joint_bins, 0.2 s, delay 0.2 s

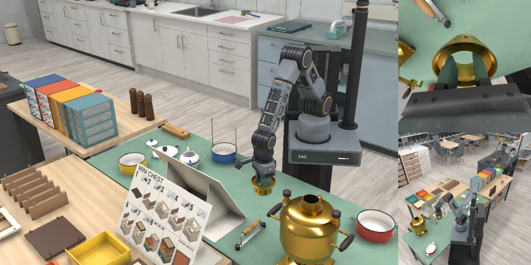R joints 31 30 118 0 33 28, 399 -206 903, 0 1 -100, -86 -50 0, 29. Torso joints 539. Base. Camera 1758 -155 1816, -87 -19 -45, -19 98 -6

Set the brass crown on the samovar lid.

128 128 128 128 128 128 83 128 131 128 126
